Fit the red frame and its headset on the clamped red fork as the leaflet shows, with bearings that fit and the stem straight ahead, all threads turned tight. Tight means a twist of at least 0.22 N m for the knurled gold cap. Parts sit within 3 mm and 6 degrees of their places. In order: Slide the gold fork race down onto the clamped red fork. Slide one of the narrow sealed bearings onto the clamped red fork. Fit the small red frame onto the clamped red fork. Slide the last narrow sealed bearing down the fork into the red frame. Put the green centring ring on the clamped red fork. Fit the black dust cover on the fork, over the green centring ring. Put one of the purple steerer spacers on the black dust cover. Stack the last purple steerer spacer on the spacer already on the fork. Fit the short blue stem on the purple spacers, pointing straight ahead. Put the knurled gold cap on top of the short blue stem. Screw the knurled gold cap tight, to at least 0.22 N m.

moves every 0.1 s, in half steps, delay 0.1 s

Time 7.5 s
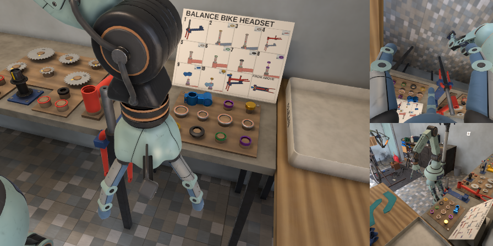C541 R488591312499600501408499539142t500418647i571541647m429541647e418481330

hold
B500499500
B501495500
B503491500
B504486500
B505482500
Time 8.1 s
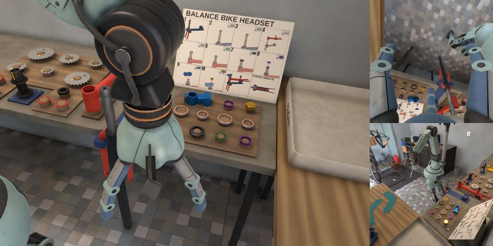C541 R490591312499600501408499539142t500418647i571541647m429541647e420481330

B506478500
B507474500
B507471500
B508469500
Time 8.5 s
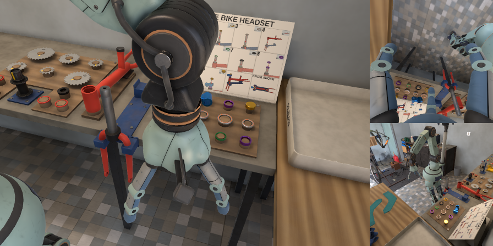C541 R501591311499600501408499539142t500418647i571541647m429541647e433481328

B509466500
B510465500
B510464500
B510463501
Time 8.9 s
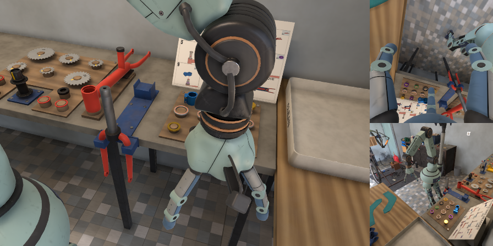C541 R517591308499600501408499539142t500418647i571541647m429541647e448481326

B510463501
B509464500
B509465500
B509467500
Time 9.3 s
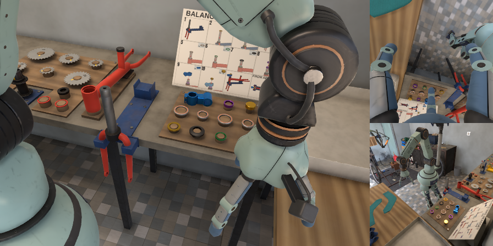C541 R533591306499600501408499539142t500418647i571541647m429541647e465481323

B508469500
B507472500
B507475500
B506479500
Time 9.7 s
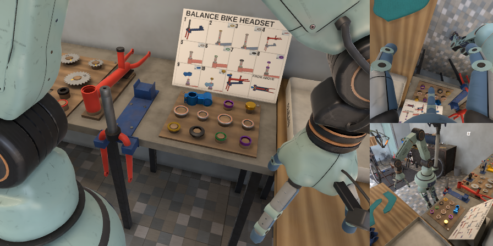C541 R546591304499600501408499539142t500418647i571541647m429541647e475481322

B504483500
B503488500
B502492500
hold
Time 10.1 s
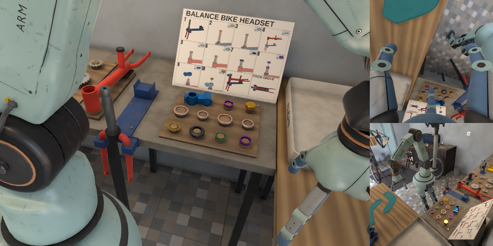C541 R554591303499600501408499539142t500418647i571541647m429541647e484481321

hold
hold
hold
hold
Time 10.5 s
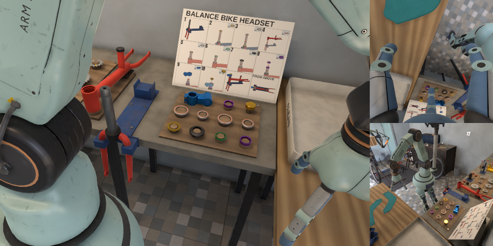C541 R554591303499600501408499539142t500418647i571541647m429541647e484481321

R502500520500496500500t500503500i497498500m503498500
R502498543500490500500t500512500i490494500m510494500
R501496578500480500500i490494500m510494500
R497496609500472500500t500510499i491495499m509495499
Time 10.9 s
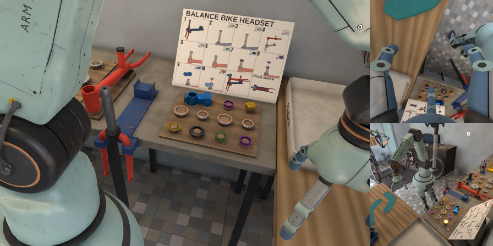C541 R555590310499600501406499533130t500426647i564536647m437536647e483481324

R489494625500470500500t500506500i491495500m509495500
R482490629500468500500t500505500i490495500m510495500
R474490628503468499500t500505500i490494500m510494500
R465492630503466499500t500507500i490494500m510494500
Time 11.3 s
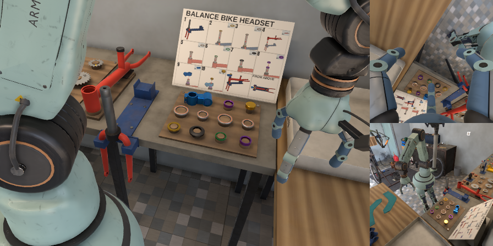C541 R553589337499600499401499511107t500435647i552530647m448530647e479480331

R455494626502466501500t500508500i496498500m504498500
R446498623502466501500t500508500i496498500m504498500
R440500617502468501500t500508500
R433500612502468501500t500508500i484491498m516491498
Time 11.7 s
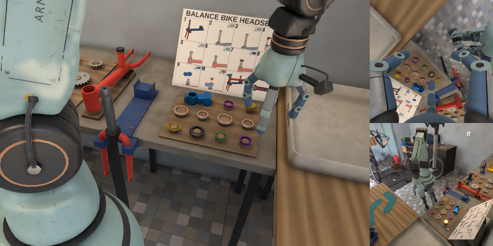C541 R543588364500600499401500485090t500445647i545526647m455526647e474480337

R423500609502466501500t500501500i499499500m501499500
R417500603502468501500t500501500
R411500596502468501500
R404498590502466501500i503502500m497502500
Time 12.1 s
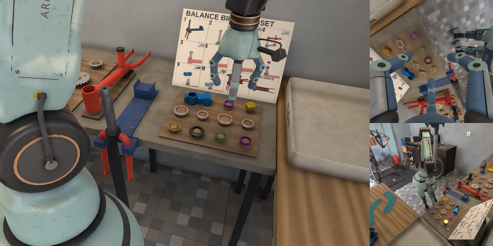C541 R526588388500600499408500461082t500449647i542524647m458524647e469480341

R396498583504466501500
R397500575503468503500
R406500561501472503500
R419500547502476501500
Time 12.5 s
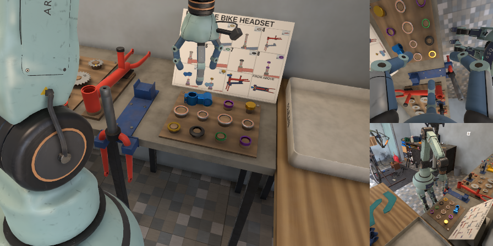C541 R504588406500600499420500439084t500450647i543525647m457525647e464480344

R442500529502484501500
R465500518501492503500
R485500508499496502500
hold
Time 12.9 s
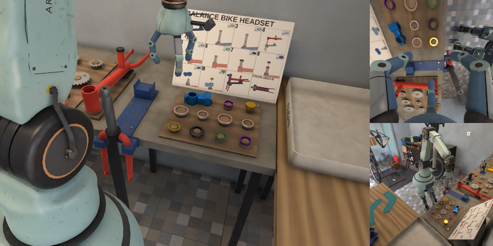C541 R494588412500600500427500431084t500450647i543525647m457525647e462480345

R500500500
hold
hold
R502520501t500512500i490494500m510494500
R503546499
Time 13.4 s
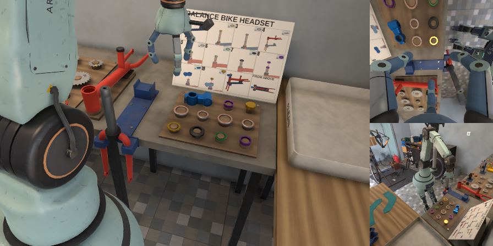C541 R493588412500600499427500431084t500450647i543525647m457525647e462480345

R507580498t500505499i494496499m506496499
R509606499502502501500t500520494i474485491m526485491
R509620499502504501500t500509498i490494498m510494498
R509620497t500519494i478487491m522487491
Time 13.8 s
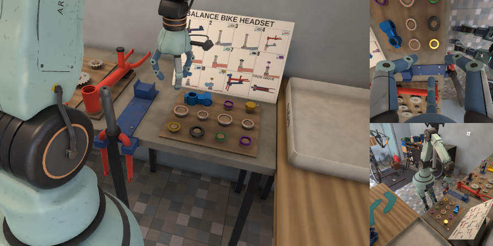C541 R495607411500600500427500432040t500470644i523513643m477513643e468486357

R508612496502502501500t500490503i512507504m488507504
R507594498503502499500
R503568499t500487504
R500540500
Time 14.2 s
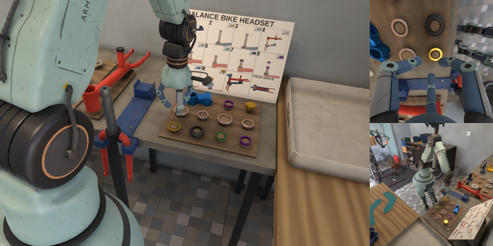C541 R497630411500600500426500433052t500464646i529517646m471517646e475496369

R500518500
hold
hold
hold
hold
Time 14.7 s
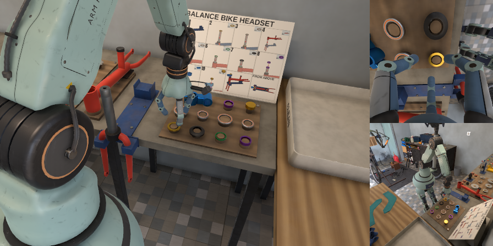C541 R497634411500600501426501433059t500462647i533519646m467519646e475497371

R501514498
R503528497
R503534497497500501500
R501534498
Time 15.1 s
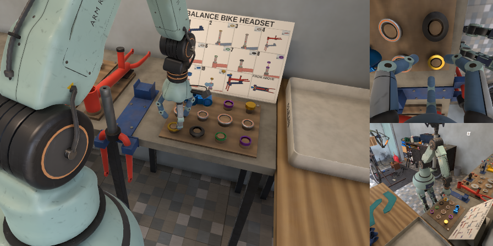C541 R497639410500600500426500433059t500462647i533519646m467519646e477500374

R500530500
R500522500
R500512500
hold
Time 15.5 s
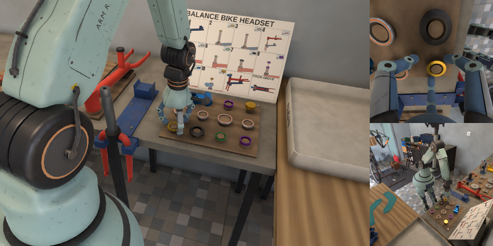C541 R497644410499600499426499433059t500462647i533519646m467519646e479503376

hold
R500500500
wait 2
R502498501503500499500
R502496501t500505500i496498500m504498500
hold
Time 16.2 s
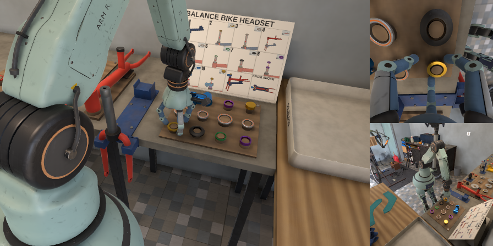C541 R497643410500600501426501433058t500463647i532518646m468518646e479503376

Rt500505500i496498500m504498500
Rt500506500i496498500m504498500
Rt500505500i496498500m504498500
Ri499499500m501499500
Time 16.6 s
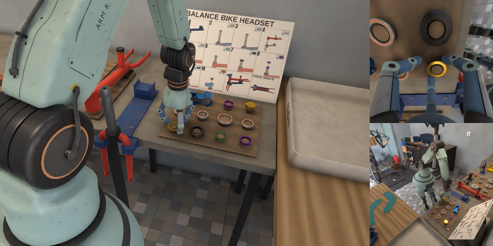C541 R497643410500600501426501433047t500470647i528516647m472516647e479503376

Rt500502499i496498499m504498499
Rt500504498i492496497m508496497
Rt500504498
Rt500504499i491496498m509496498
hold
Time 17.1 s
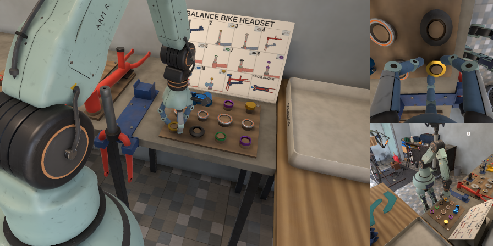C541 R497643410500600501426500433041t500475645i527514646m473514646e479503376

hold
hold
R502482501t500495502i497501500m503501500
R500460500i496501500m504501500
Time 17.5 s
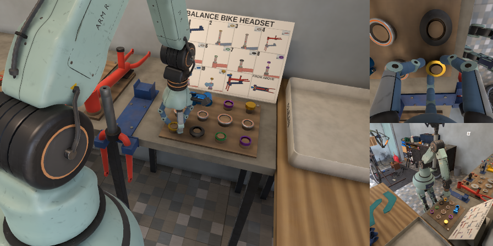C541 R497643410500600500426500433039t500477645i527513647m473513647e478502375

R485434495
R468414489500496500500i495501499m505500499
R452404486500494500500i494500499m506500499
R441406482498492499500m507500499
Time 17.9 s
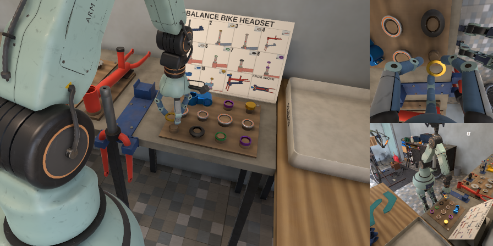C541 R493627409500600501427501432044t500472647i527515647m473515647e470490363

R433408480497490501500i493499499
R429410478499488502500m508499498
R427414478499486502500i492499498
R425416477497486501500i491498498m509498498
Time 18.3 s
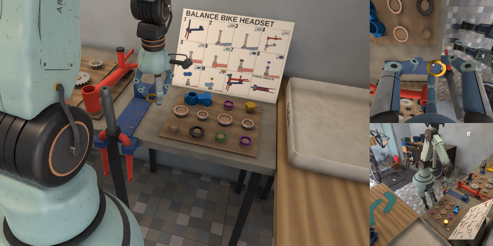C541 R478607405501600501433501426044t500472647i527515648m473515647e459480345

R424418476497488501500
R422418476499488502500i490498497m509498497
R424424476499490502500m510498497
R427432478499492502500i489498497
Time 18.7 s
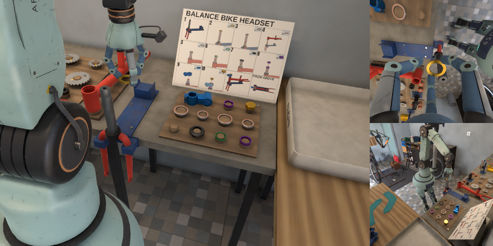C541 R461589400501600501440501420043t500472647i527515648m473515647e453475327

R438452483i489498497m511498497
R453474488499498502500i489498496
R475498494497498501500i488498496
R492514499m512498496
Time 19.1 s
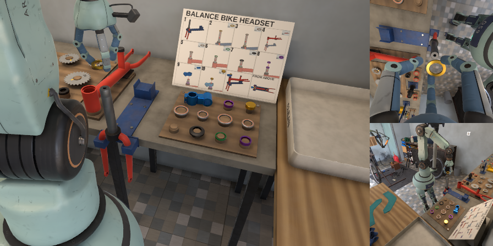C541 R449580396501600501442501418043t500472647i527514647m473515647e453474321

R499514502i488498496
Ri487498496m513498496
R500502500
Rm514498496
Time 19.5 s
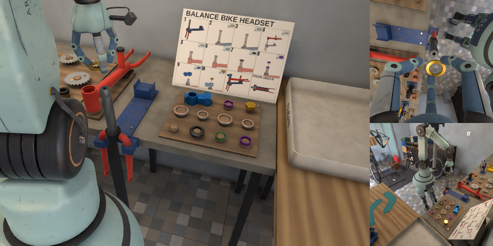C541 R449582396500600500443500418042t500472647i526514647m473514647e453474322

Ri486498496
hold
Ri485498495m515497495
hold
R500502500m516497495
R502518501i484498495
R506534500m517498495
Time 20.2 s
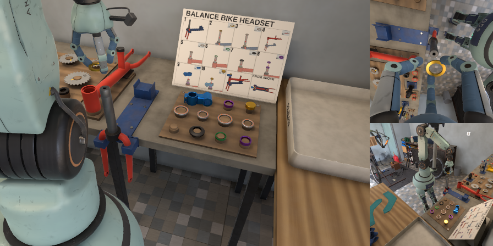C541 R449583396500600500443500418042t500472647i526514647m473514647e453475324

R509548503
R509556503i483498495
R506548502m518497494
R501536498
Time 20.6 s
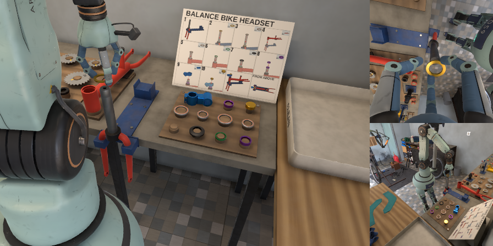C541 R451594397500600500443500418042t500472647i526514647m473514647e453476331

R500528500i482498494m519497494
R500528500
R500534500
R500540500499500502500i481498494m520498494
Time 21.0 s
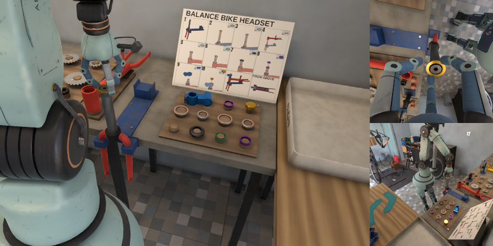C541 R451601396500600500443500418042t500472647i526514647m474514647e453477337

R501542503491498508500m520498493
R503540503481500513500
R504534506473500516500i480497494m521497493
R505524504471500518500
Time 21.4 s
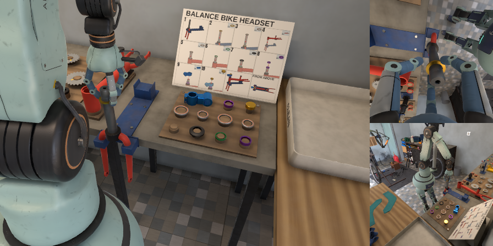C541 R451610397493599490443488419042t500472647i526514647m474514647e455481350

R503516503470500520500i480497493
R503512503470500521500i479497493m522497493
R505512504470500521500m522497492
R503514503473500518500m523497492
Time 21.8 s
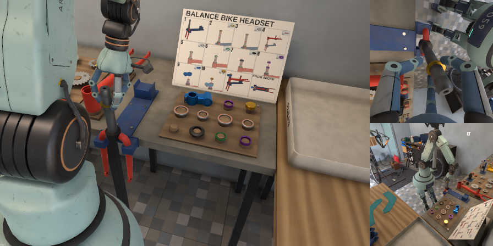C541 R451613397477592468447461424042t500472647i526515647m473514647e459489365

R502524501481500513500
R502532501490500505500i479496492
R502538501503498499500i478496492m524497491
R501544498510498495500
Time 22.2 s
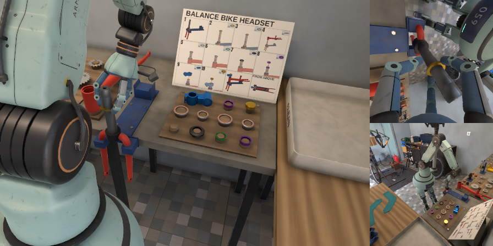C541 R451618397470586458451448430042t500472647i526515647m473515647e461495373

R501546498508500494500m525496491
R500548500i478495492
R500548500
R502546501i477495491m526496490
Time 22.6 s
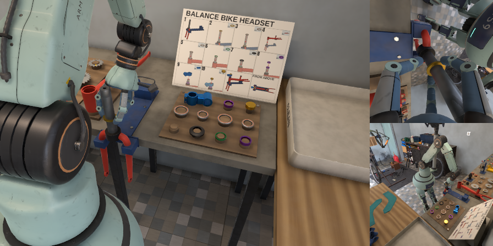C541 R451629397473588461450453428042t500472647i526514647m474515647e462500378

R502538501
R500530500m526495490
R500516500m527495490
Rm527495489
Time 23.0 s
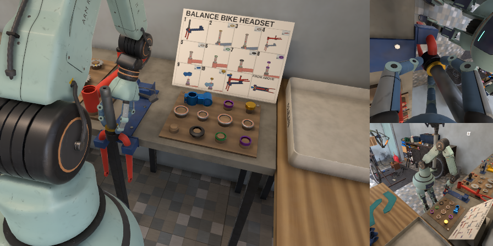C541 R451636397473588461450453428042t500472647i526514647m474515647e462504382

Ri476496491
hold
Rt500494500i481499492m522497490
Rt500489500i486502493m517501492
Ri487503493m516502492
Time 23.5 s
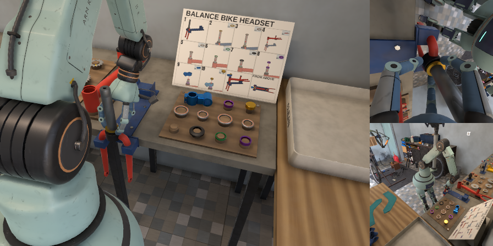C541 R451636397473588462450453427045t500469647i526515646m474515646e462504382

Ri489503495m514502494
Ri490503496m513501495
Ri491502497m512501496
Ri492502498m511501497
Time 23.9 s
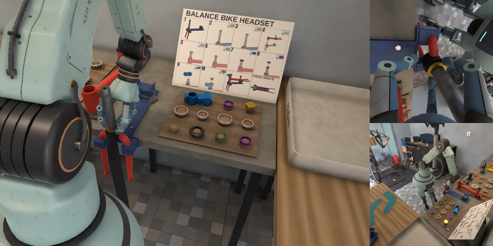C541 R451636397473588462450453427052t500461647i527518644m474518645e462504382

Ri493502499m509501497
Ri495502499m508502498
Ri496502500m507502499
Ri497503500m506502499
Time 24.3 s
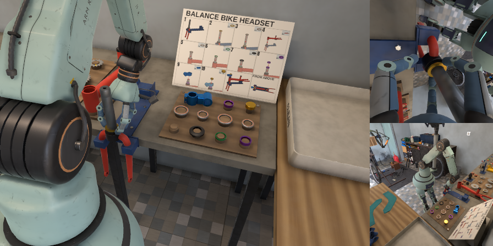C541 R451636397473588462450453427053t500461647i527519644m473518645e462504382

Ri498503501m504502500
Ri499502501m503501500
Ri500502501m502501500
Ri501501500m501501500
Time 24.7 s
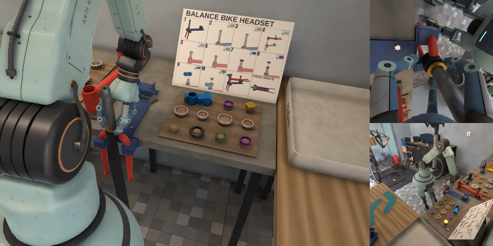C541 R451636397473588462450453427055t500461647i527522646m473521645e462504382

Ri502501500m500501500
Ri505497500m499501500
Ri506497501m498500501
Rm497500501
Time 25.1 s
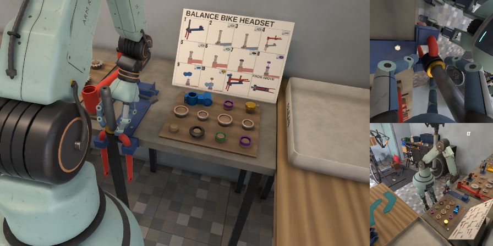C541 R451636397473588462450453427058t500461647i532520646m472522646e462503382

Rt500494500i507502500m490501501
hold
Rm493501500
Ri502501500
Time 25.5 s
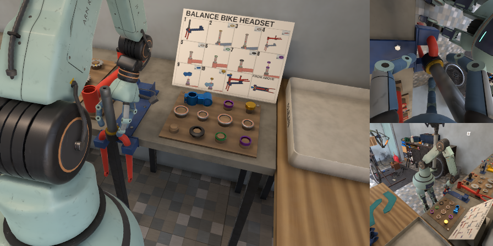C541 R451636397473588462450453427071t500456647i538522646m463522647e462503382

hold
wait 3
R506482508
R513458517
R521430530
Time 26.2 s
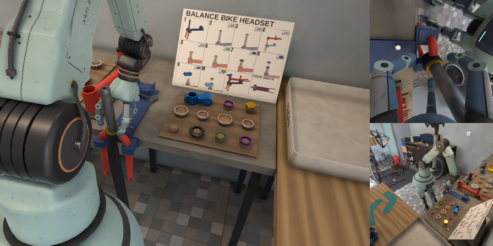C541 R452633399473588462450453427073t500456647i538522647m461523647e462501380

R528408541500502500500t500505500i496497500m504497500
R538406542501508498500
R551418543503520497500t500505500i496498500m504497500
R576446543508538494500t500505500i496498500m504497500
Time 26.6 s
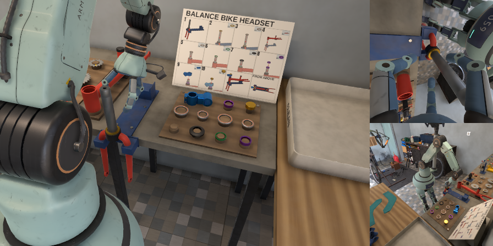C541 R459615407472589464446455429065t500460647i535520647m464520647e464494371

R599474540510554489500t500505500i496498500m505498500
R602496534511568485500t500502499m503499499
R594510527513580481500t500507498i491495498m509495498
R583518522510584478500t500503499i497498499m503498499
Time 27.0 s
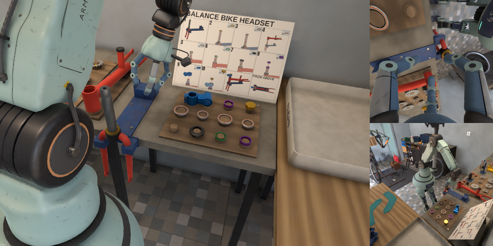C541 R480610416469594485416466458055t500465646i531518647m469518646e472493366

R576520519506584477500t500507499i492496498m508495498
R574526519502584475500t500497501i503502501m497502501
R576532519498582476500
R584540520495580477500
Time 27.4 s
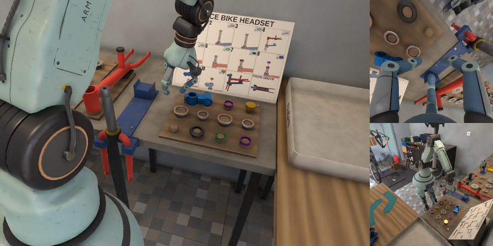C541 R497615420483598503403483518047t500468646i527516646m473516646e476494366

R590550522492576478500
R582558521493558483500
R564562515496540488500
R537552508496524492500
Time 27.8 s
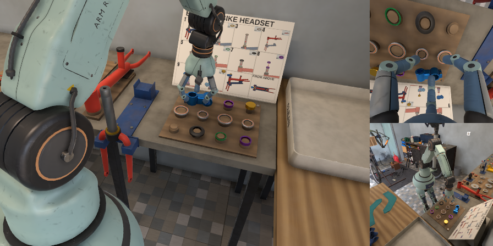C541 R516627424497600502423497563053t500465646i530518646m470518646e484503374

R512536502497512497500
R500518500501506498500
R498508499501502498500
hold
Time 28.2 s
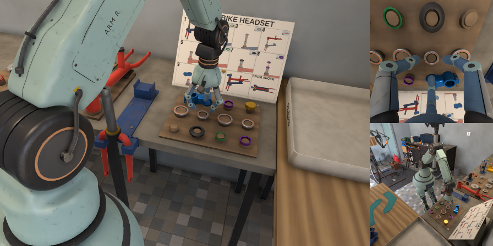C541 R519633424500600500429500570053t500465646i530518646m470518646e486507376

hold
hold
R498512499
R498526499
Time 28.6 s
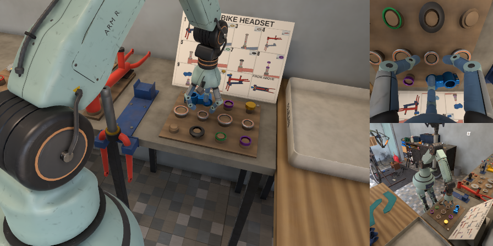C541 R519634424500600500429500570053t500465646i530518646m470518646e486507376

R498534499
R499534502
R500528500
R500522500
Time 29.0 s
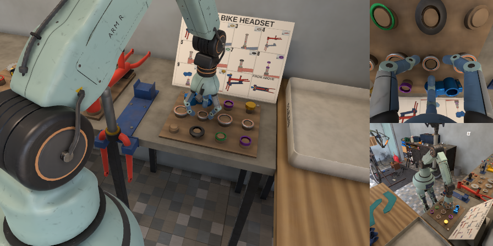C541 R519642424500600500429500570053t500465646i530518646m470518646e488511379

R500512500
hold
hold
Rt500505500i496498500m504498500
Rt500509500
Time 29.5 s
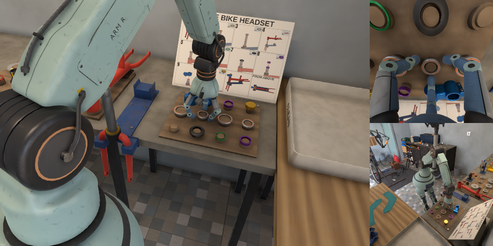C541 R519643424500600500429500570053t500465646i530518646m470518646e488512380

Rt500504500i496498500m504498500
Rt500504500i496497500m504497500
Rt500503500i496497500
Rt500500501i500499500m500499500
